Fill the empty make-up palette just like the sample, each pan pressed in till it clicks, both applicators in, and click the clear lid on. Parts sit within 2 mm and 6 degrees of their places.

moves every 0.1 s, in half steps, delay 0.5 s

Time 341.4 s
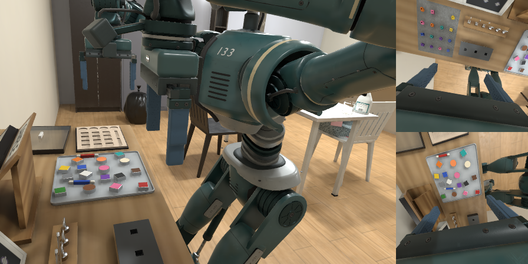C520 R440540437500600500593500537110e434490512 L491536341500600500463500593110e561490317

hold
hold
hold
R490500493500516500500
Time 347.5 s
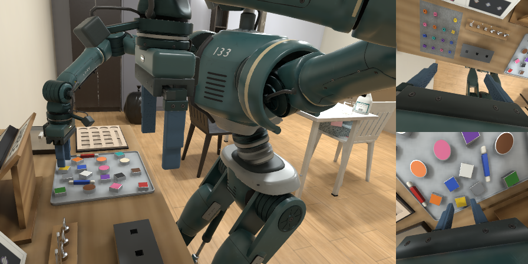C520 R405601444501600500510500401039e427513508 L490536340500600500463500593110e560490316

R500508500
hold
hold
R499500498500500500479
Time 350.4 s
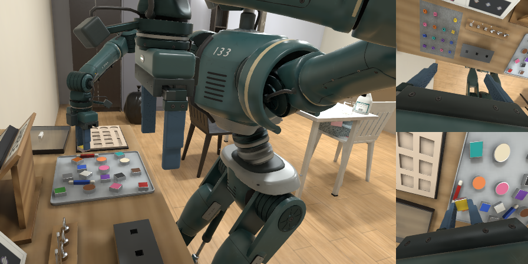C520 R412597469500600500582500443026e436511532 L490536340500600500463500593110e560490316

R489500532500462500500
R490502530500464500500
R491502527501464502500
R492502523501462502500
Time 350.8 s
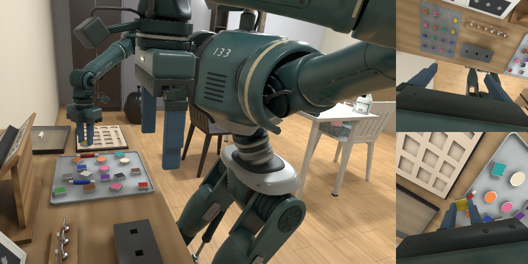C520 R410597477500600500595500470026e441513539 L490536340500600500463500593110e560491316

R493504521500462500500
R493506519500462500500
R494508516500462500500
R496508514500464500500
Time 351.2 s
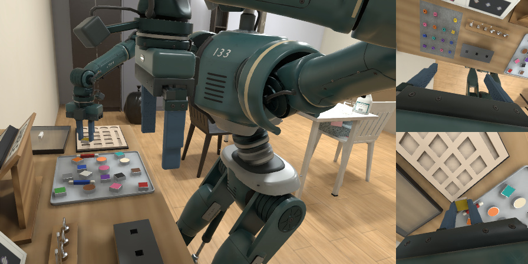C520 R407598484500600500600500498026e444514543 L490536340500600500463500593110e560490316

R496510509500476500500
R497512505500488500500
R499510502
R500504500500498500500
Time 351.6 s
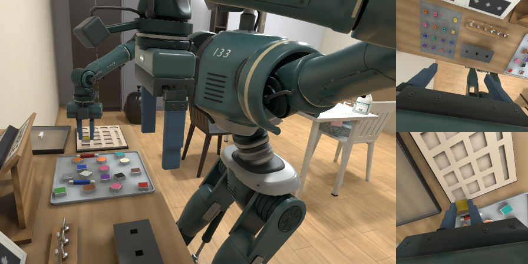C520 R406599488500600500596500527026e445515545 L490536340500600500463500593110e560490316

Re500494500
hold
R500500500
hold
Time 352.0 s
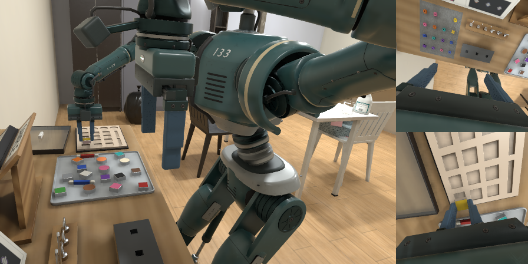C520 R405601490500600500592500538026e446516545 L490536340500600500463500593110e560490316

hold
R495502506
R492506509
R493510506500502500500
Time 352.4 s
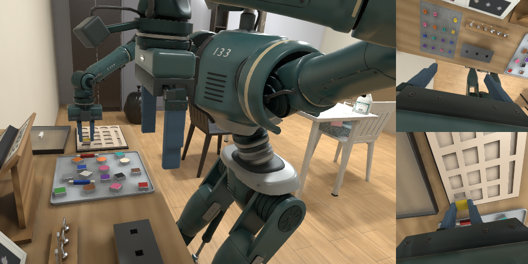C520 R405601490500600500592500539026e445516545 L490536340500600500463500593110e560490316

R498510501
R500510500
R500510500
R500510500
R500510500
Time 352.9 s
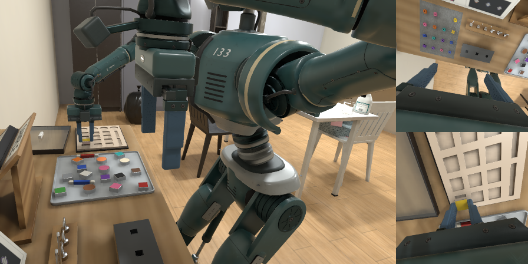C520 R404603491501600500592500538026e445516545 L490536340500600500463500593110e560490316

R500512500
R500516500
R500520500
R500526500
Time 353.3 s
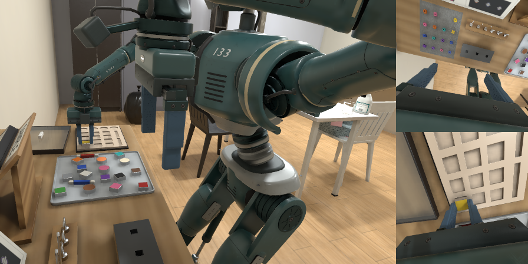C520 R404605491500600500593500538026e445517545 L490536340500600500463500593110e560490316

R502526499
hold
hold
R502512501
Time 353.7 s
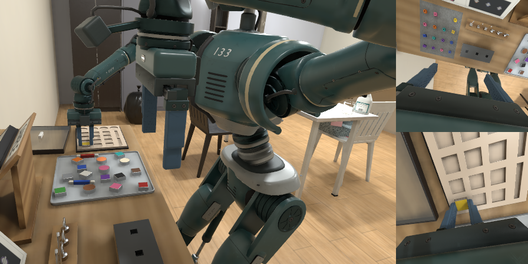C520 R404606491500600500593500538026e444517544 L491536340500600500463500593110e560490316

R502502501499500498510
R502500499499500498506
hold
hold
R498498501
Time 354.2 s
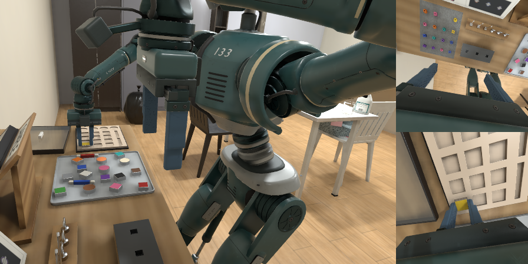C520 R404606491500600500593500538026e444517544 L491536340500600500463500593110e560490316

R498488501
R501476498500498500506
R511472487500488500500
R519474474500478500500
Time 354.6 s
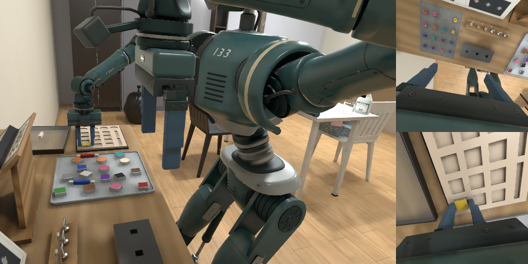C520 R404606491501600500593500538032e444517544 L490536340500600500463500593110e560490316

R526484461500470500500
R530492452500466500500
R533498447500464500500
R533500447500462500500
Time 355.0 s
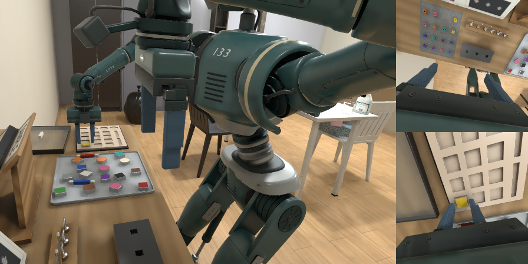C520 R405602490501600500591500542038e445516545 L490536340500600500463500593110e560490316

R533500449500462500500
R534500451500462500500
R533500449498462501500
R533500449498464501500e476490461
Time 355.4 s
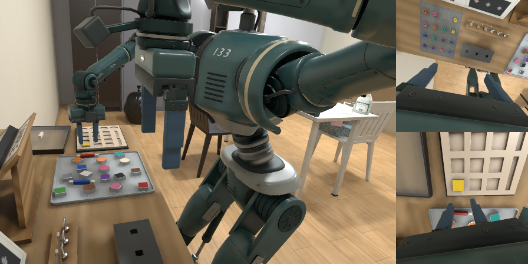C520 R411599480500600500578500563038e442515541 L490536340500600500463500593110e560490316

R533500449500464500500e475494455
R533500449500464500500e477500455
R533502449499464498500e478498459
R533498449500462500500
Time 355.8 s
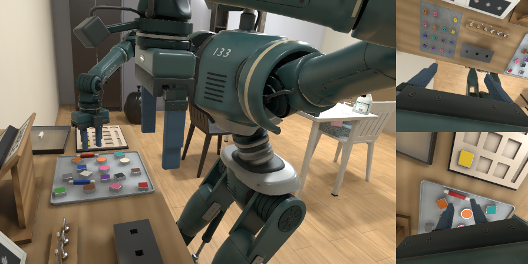C520 R419599468500600500556500583038e437515535 L490536340500600500463500593110e560490316

R533500449500462500500
R532502451500464500500
R528500454498464501500
R528500459498462501500
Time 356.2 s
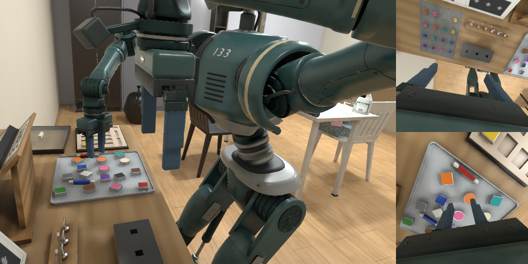C520 R426599457500600500531500595038e432514525 L490536340500600500463500593110e560490316

R525500464499464498500
R520500469500464500500
R518502474500464500500
R514502477500464500500e496494470
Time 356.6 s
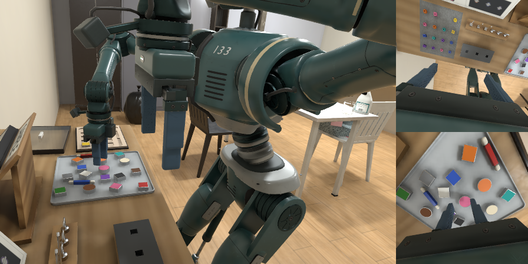C520 R433599446500600500503500600038e428514514 L490536340500600500463500593110e560490316

R510504483500476500500
R507504488500488500500
R504502493
hold
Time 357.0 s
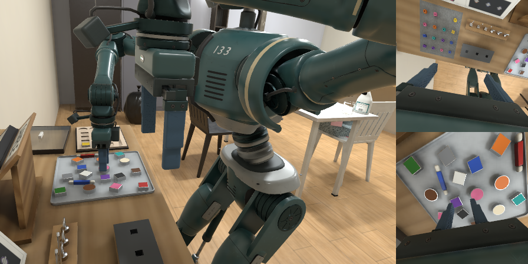C520 R438600439500600500475500597038e426514507 L490536340500600500463500593110e560490316

R501500498
hold
R500500500
hold
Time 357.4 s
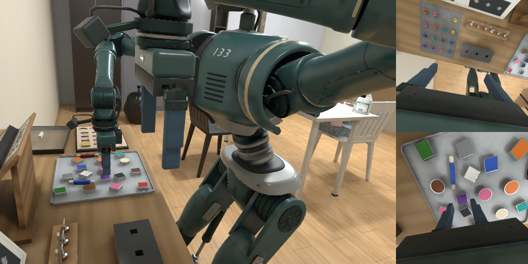C520 R440600436500600500463500593038e426514503 L490536340500600500463500593110e560490316

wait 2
R497514503
R493528504
R495528504
R498520501
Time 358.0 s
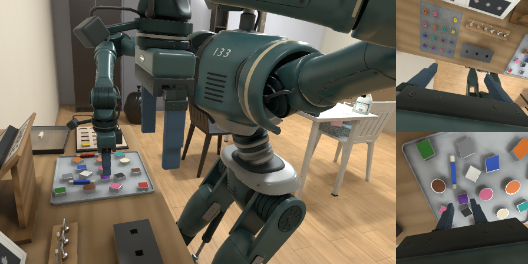C520 R440600436500600500463500593038e426514502 L490536340500600500463500593110e560490316

R500514500
R500508500
R500504500
hold
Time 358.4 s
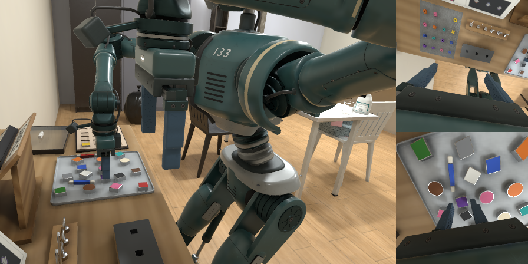C520 R439605436500600500463500593038e426517502 L490536340500600500463500593110e560490316

hold
R500500500500500500479
hold
hold
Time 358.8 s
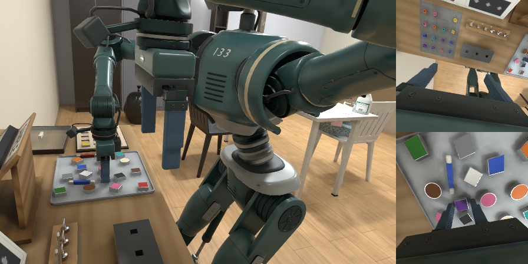C520 R439607436500600500463500593038e426518502 L490536340500600500463500593110e560490316

hold
hold
hold
R500488500
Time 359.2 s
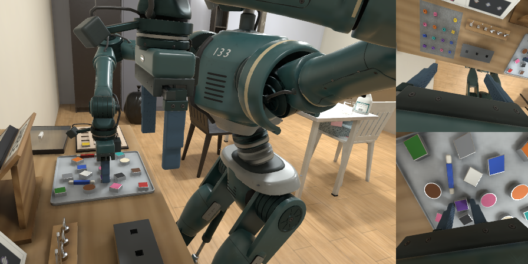C520 R439607436500600500463500593027e426518502 L490536340500600500463500593110e560490316

R501474502
R495464512500510500500
R486460523500522500500
R474470541500530500500
R466484556500534500500
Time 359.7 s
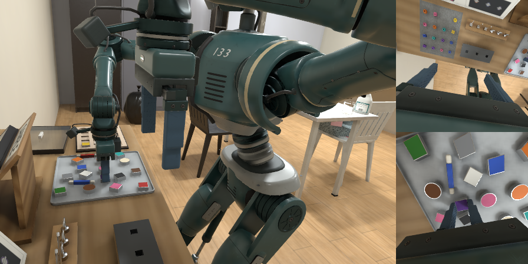C520 R439606436500600500463500593026e426517502 L490536340500600500463500593110e560490316

R463496561499538498500
R463500561500538500500e520494557
R463500561502536499500
R463500561502536499500
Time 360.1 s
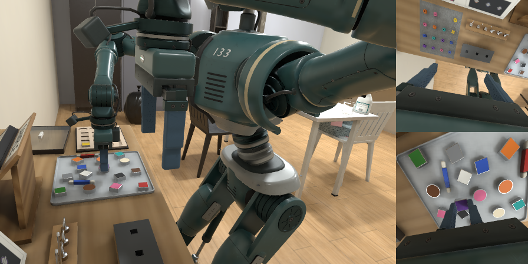C520 R436598441500600500477500597026e427513510 L490536340500600500463500593110e560490316

R464500562500538500500
R464500562501538502500
R463500561501536502500
R461500561500536500500
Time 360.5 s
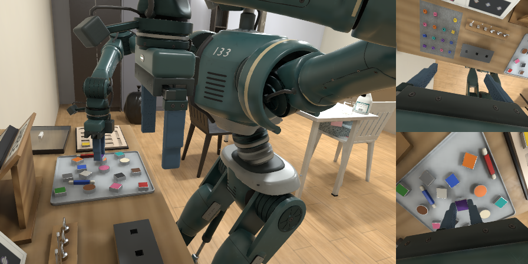C520 R428598455500600500505500600026e432512524 L490536340500600500463500593110e560490316

R461500561502538499500
R463500561502536499500
R463500561500536500500
R463500561500538500500e525500528
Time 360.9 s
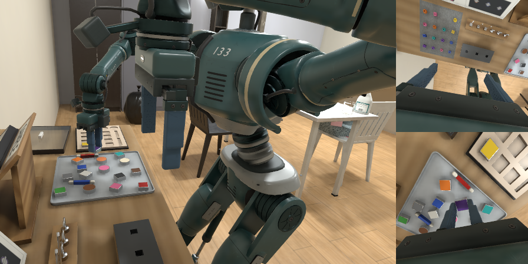C520 R420598469500600500533500594026e438514536 L490536340500600500463500593110e560490316

R465500558500538500500e521498523
R466500554500536500500
R472504548502536499500
R475506543502536499500
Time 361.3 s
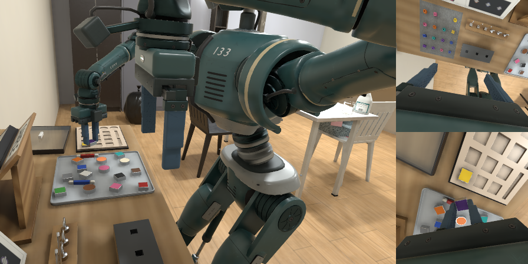C520 R411598482500600500558500581026e444515544 L490536340500600500463500593110e560490316

R479508535501536502500
R484510525501536502500
R490512515500524500500
R496514507500512500500
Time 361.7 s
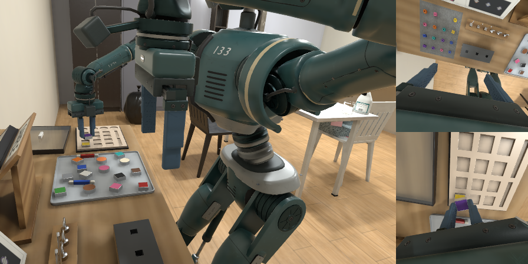C520 R404598494501600500579500561026e448516548 L490536340500600500463500593110e560490316

R499510502
hold
hold
R500500500
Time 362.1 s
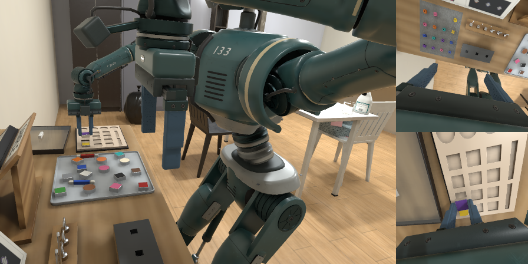C520 R400600500500600500591500540026e449517549 L490536340500600500463500593110e560490316

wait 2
R500506500
R500512500
R500512500
R500512500
R500510500
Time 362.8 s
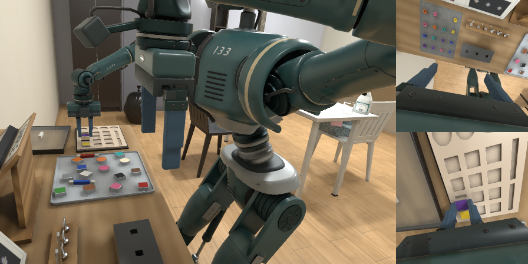C520 R400601501500600500592500539026e449517549 L490536340500600500463500593110e560490316

R500510500
R500512500
R500514500
R500516500
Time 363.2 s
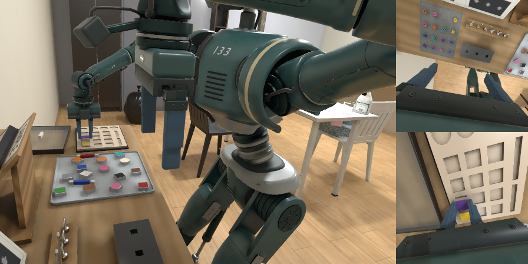C520 R400604501500600500592500539026e448518549 L490536340500600500463500593110e560490316

R502524499
hold
hold
R502512499
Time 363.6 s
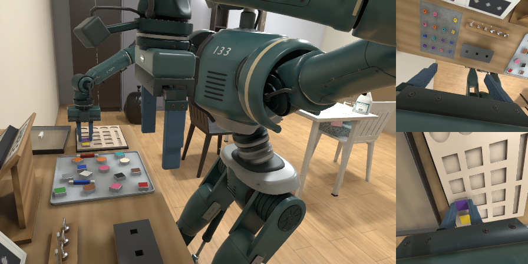C520 R400606501500600500592500539026e448518548 L490536340500600500463500593110e560490316

R502502499499500498510
R502500499499500498506
hold
hold
R500498500
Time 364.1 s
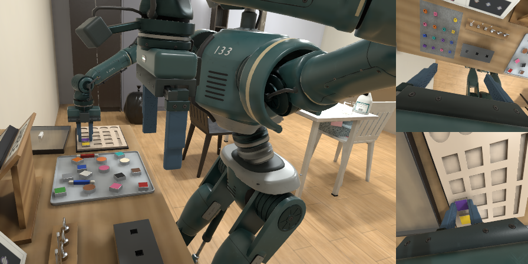C520 R400606501500600500592500539026e448518548 L491536340500600500463500593110e560490316

R500488500
R499476498500500500506
R503472482501490502500e499486496
R506472463501478502500
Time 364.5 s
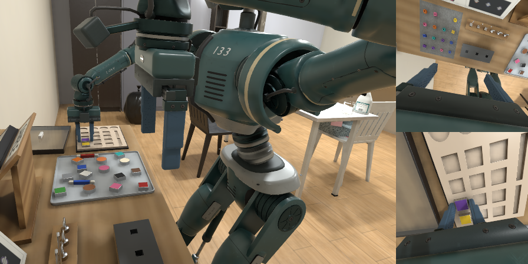C520 R400606500500600500592500539032e448518548 L490536340500600500463500593110e560490316

R509480443502470501500
R512492432502466501500
R512500428502464501500
R512500428502464501500
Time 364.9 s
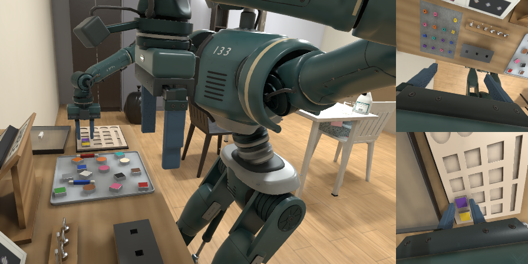C520 R401602499500600500591500541038e448517548 L490536340500600500463500593110e560490316

R513500430502464501500
R513500430501464502500e467492449
R512500428501464502500
R512500428501464504500
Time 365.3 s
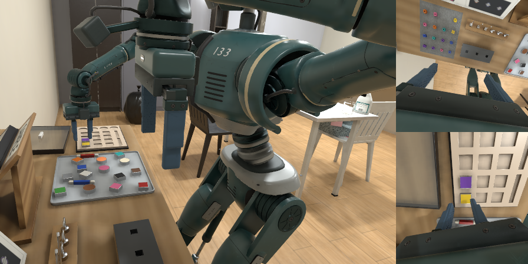C520 R403599485499600502578500563038e442515541 L490536340500600500463500593110e560490316

R513502430501464504500
R513500430501464502500
R513498430501464502500
R513500430501464504500
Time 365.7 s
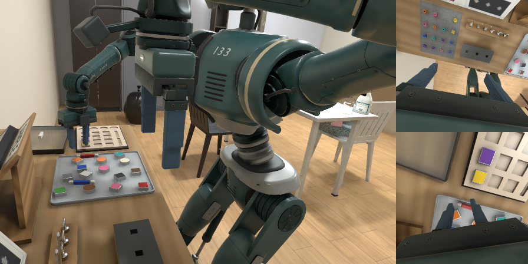C520 R406599469497600503558500582038e435514530 L490536340500600500463500593110e560490316

R511500428499464504500e482496439
R511500428499462502500
R511498428501464502500
R513500430499464502500
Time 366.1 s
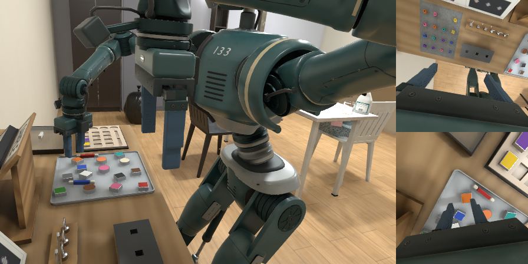C520 R409599453494600502533500594038e429514518 L490536340500600500463500593110e560490316

R512500432499464504500
R511500437499464504500
R511500443499464502500
R509500452499464502500
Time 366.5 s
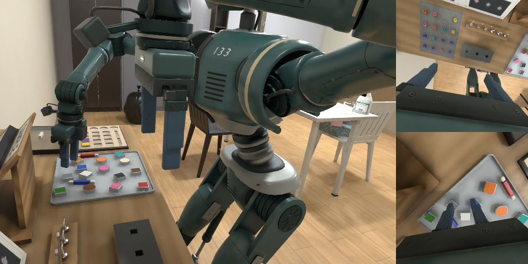C520 R411599437491600501505500600038e426514505 L490536340500600500463500593110e560490316

R507500459499464502500
R505502467497466503500
R504504476499476502500
R504504484499488502500
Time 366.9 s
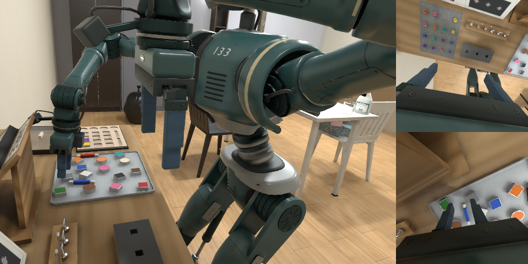C520 R414599423489599497478500597038e425515493 L490536340500600500463500593110e560490316

R502504491
R501502496500498500500
hold
hold
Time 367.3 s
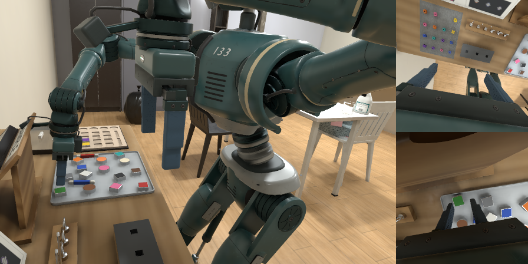C520 R415600416488599494455500589038e425516488 L490536340500600500463500593110e560490316

hold
R502514499500498500500
R502528499
R502528499500498500500e501508489
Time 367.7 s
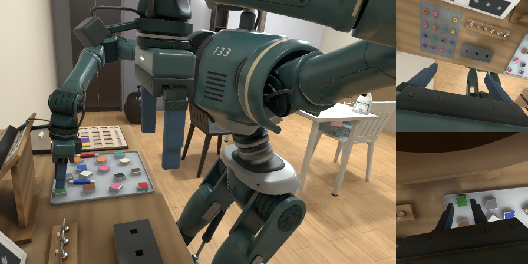C520 R415600415488599493453500588038e425516487 L490536340500600500463500593110e560490316

R500520500
R500512500
R500508500
hold
hold
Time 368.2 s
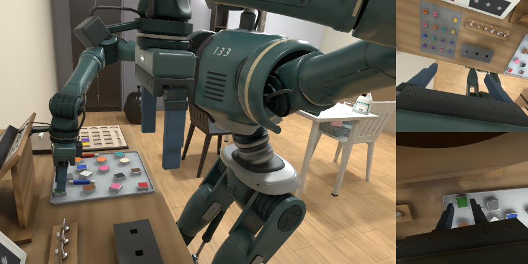C520 R416604414488599493452500588038e425518486 L490536340500600500463500593110e560490316

R500500500500500500479
hold
hold
hold
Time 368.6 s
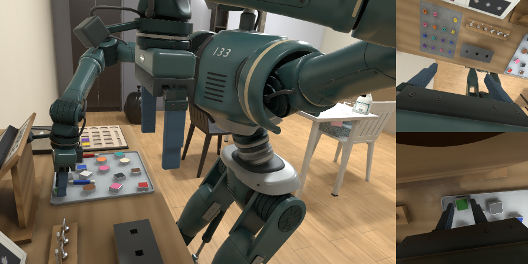C520 R415607414488599493451500587038e425519485 L490536340500600500463500593110e560490316

hold
hold
R500488500
R501474502500502500500
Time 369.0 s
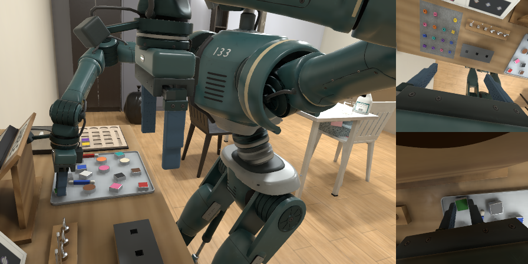C520 R415607414488599493451500587027e425519485 L490536340500600500463500593110e560490316

R501462516500510500500
R502458535500520500500
R504472557500530500500
R503488574502536499500
R497498582501536498500
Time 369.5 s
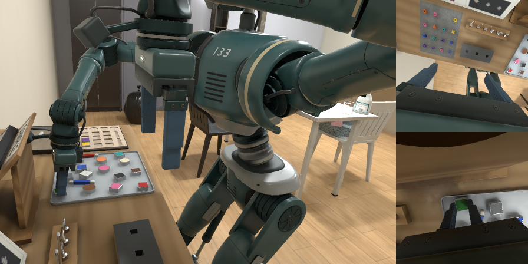C520 R416605414488599493451500587026e425518486 L490536340500600500463500593110e560490316

R491500584500536500500
R486500583500538500500
R484500582502538499500
R482500582502536499500e518492561
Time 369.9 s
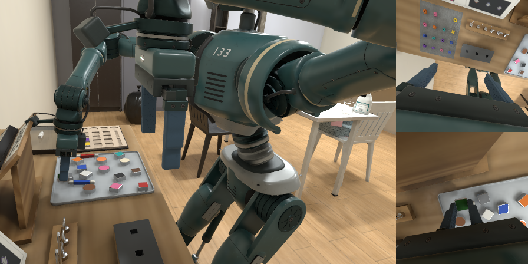C520 R416598424487599495468500595026e425513497 L490536340500600500463500593110e560490316

R481500580500536500500
R480500581500536500500
R480502581502536499500
R479500579500536500500
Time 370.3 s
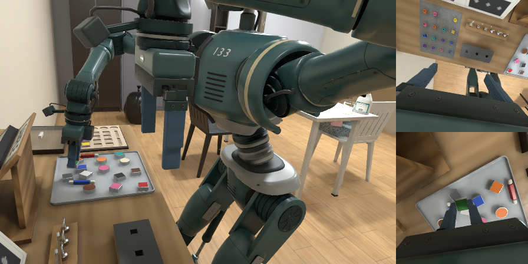C520 R414597442486599499496501600026e428512513 L490536340500600500463500593110e560490316

R477500579500538500500
R478500581500538500500
R480500581502536499500
R480500581502536499500e531500541
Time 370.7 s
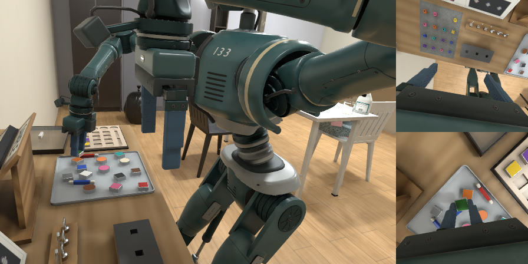C520 R409598460487599503523500597026e433512527 L490536340500600500463500593110e560490316

R477500579500536500500
R478500577500536500500
R480502576502538499500e531516535
R480502568500538500500e527518530
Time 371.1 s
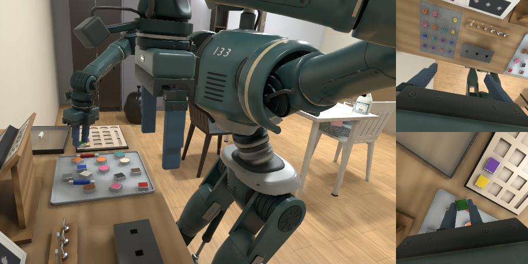C520 R405598478488599506550501587026e440514539 L490536340500600500463500593110e560490316

R484504561500536500500e520510519
R487506549502536499500
R490510536502534499500
R494514523500524500500
